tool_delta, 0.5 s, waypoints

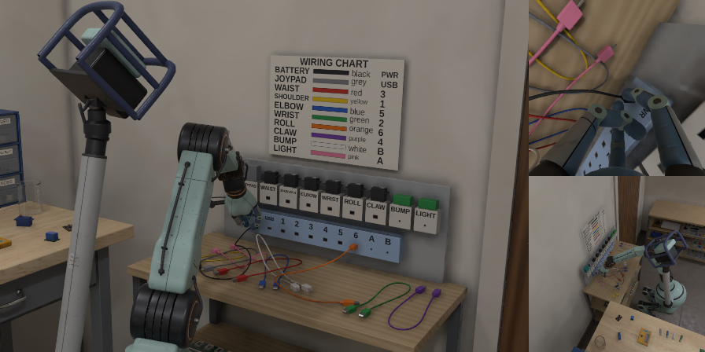R -43 573 1850, 20 85 49, 51 -52 69, 23, tips 0 28 101, 13 10 148, -11 9 147. Base. Camera 652, 0 22 98, 100 -1 0

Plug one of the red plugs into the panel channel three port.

R500500500500500500510t500500502i507501498m491503499 B500500500
